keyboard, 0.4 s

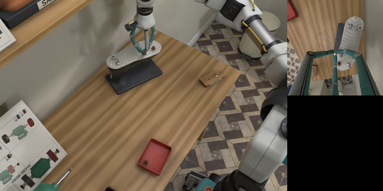R 25 846 843, 1 100 -1, -21 1 98, 9, tips 0 -10 199, 10 6 199, -10 5 199. Base. Camera 1071, 2 81 58, 100 -3 0

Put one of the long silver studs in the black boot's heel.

> a84 f1 w9 q2 x9
